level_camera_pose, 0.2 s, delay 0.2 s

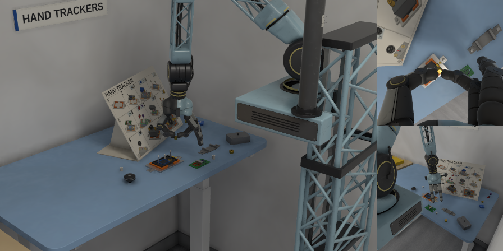R -50 845 1973, -5 99 12, 100 5 4, 4, tips 0 -16 158, 30 95 177, 0 12 160, -30 94 176. Base. Camera 1791, 0 38 93, 100 0 0
R488711743495599512600505504004t500500500i500500500m500500500r500500500 B500500500

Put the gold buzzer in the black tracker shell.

R482716734507600500600493505000t500505498m500492496
